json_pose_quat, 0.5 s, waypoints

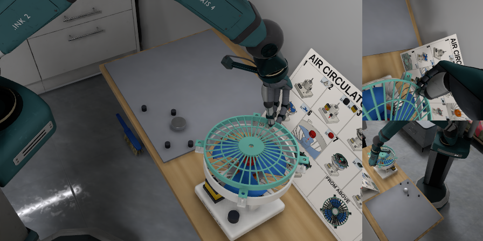R 406 -502 220, -41 -18 -90, 90 -26 -36, 0, tips 13 39 125, 21 53 125, 4 53 125. Base. Camera -249 -594 926, 59 30 -75, 45 -89 -1
{"arm": {"position": [0.406, -0.502, 0.220], "rotation": [0.060, -0.761, -0.607, 0.221], "gripper": 0.000, "thumb": [0.013, 0.039, 0.125], "index": [0.021, 0.053, 0.125], "middle": [0.004, 0.053, 0.125]}, "base": [0.000, 0.000, 0.000]}

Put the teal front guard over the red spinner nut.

{"arm": {"position": [0.405, -0.502, 0.213], "rotation": [0.061, -0.760, -0.608, 0.221], "thumb": [0.012, 0.059, 0.117], "index": [0.021, 0.045, 0.122], "middle": [0.005, 0.047, 0.122]}}
